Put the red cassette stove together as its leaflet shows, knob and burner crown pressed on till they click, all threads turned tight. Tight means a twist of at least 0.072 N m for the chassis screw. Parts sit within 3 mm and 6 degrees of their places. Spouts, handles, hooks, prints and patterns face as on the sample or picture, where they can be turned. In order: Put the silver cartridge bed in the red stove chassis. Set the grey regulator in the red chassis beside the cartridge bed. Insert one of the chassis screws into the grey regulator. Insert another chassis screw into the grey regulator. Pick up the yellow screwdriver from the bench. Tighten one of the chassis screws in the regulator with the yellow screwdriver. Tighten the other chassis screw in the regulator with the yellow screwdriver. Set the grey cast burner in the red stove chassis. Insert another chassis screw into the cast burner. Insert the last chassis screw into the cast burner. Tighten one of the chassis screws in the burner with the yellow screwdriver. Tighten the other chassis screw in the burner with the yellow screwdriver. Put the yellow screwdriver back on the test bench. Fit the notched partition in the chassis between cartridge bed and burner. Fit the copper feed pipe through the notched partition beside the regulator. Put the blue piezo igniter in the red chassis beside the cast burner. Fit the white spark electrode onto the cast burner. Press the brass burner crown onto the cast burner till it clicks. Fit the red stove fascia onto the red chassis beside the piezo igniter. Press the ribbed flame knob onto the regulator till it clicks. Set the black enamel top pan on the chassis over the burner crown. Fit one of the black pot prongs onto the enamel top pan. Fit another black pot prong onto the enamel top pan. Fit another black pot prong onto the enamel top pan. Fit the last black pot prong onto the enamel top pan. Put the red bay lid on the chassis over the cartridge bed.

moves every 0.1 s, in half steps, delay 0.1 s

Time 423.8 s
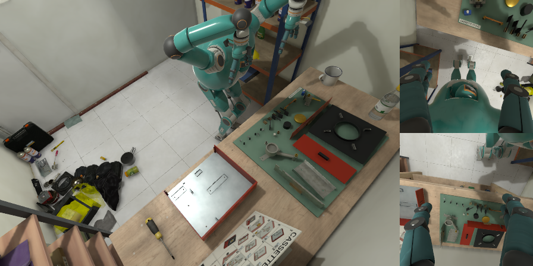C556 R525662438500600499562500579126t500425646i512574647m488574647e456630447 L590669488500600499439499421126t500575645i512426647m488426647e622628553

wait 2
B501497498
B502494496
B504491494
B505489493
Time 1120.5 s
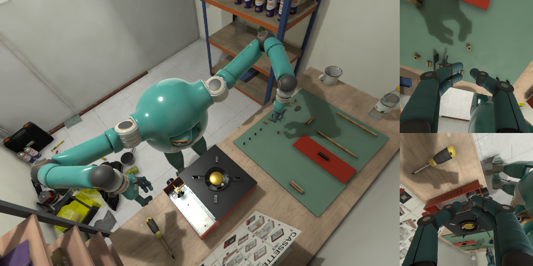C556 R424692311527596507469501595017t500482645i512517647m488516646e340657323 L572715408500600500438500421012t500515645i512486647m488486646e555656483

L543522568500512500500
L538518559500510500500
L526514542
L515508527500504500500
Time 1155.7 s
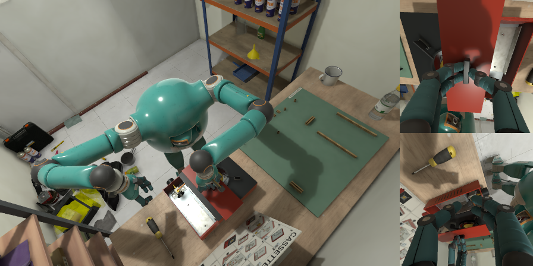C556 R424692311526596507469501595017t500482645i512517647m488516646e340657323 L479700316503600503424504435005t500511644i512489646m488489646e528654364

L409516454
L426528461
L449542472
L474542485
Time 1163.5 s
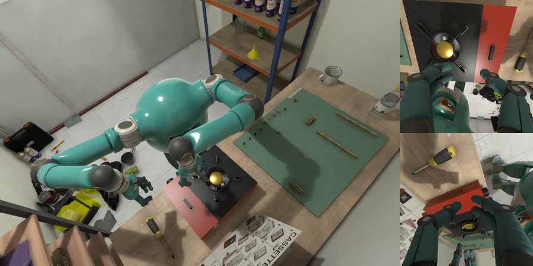C556 R424692311527596507469501595017t500482645i512517647m488516646e340656323 L472686322504600501425503434050t500534645i512467647m488467646e527645368

hold
hold
hold
hold
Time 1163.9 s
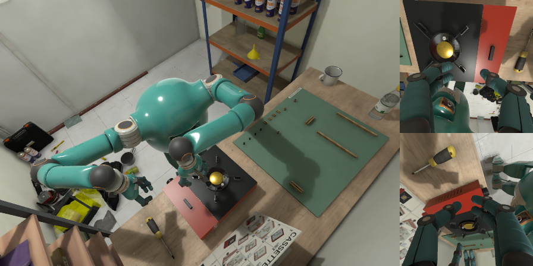C556 R424692311527596507469502595017t500482645i512517647m488516646e340656323 L472686322504600501425503434050t500534645i512467647m488467646e527645368

hold
hold
hold
hold
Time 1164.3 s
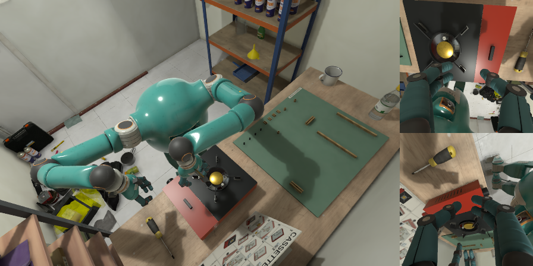C556 R424692311527596507469502595017t500482645i512517647m488516646e340656323 L472686322504600501425503434050t500534645i512467647m488467646e527645368

done
